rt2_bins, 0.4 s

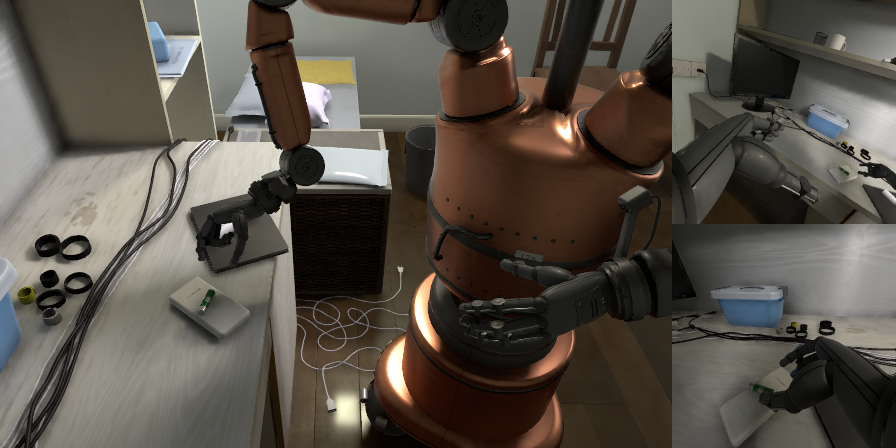R 472 -391 91, 73 24 -63, 35 -94 4, 27, tips 13 12 105, 13 66 105, 6 36 62, -8 34 55. L 483 49 270, -11 -92 -37, -99 13 -3, 81, tips 13 10 103, 18 -89 104, 3 -89 105, -11 -90 102. Camera 909 109 680, -66 -40 -63, -53 85 1

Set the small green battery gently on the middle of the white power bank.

0 99 133 145 128 128 128 169 128 128 128 128 128 128 128 128 128 128 128 128 128 128 128 128 128 128 0 128 128 128 128 128 128 128 128 128 128 128 128
